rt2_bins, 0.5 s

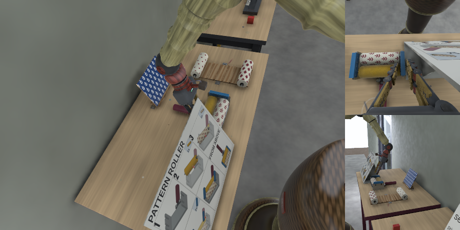R 498 -257 120, -43 10 -90, 11 99 6, 26. Base. Camera 394 214 839, 26 -52 -81, -95 -27 -13

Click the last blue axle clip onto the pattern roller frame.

0 144 81 195 128 128 128 119 128 128 128
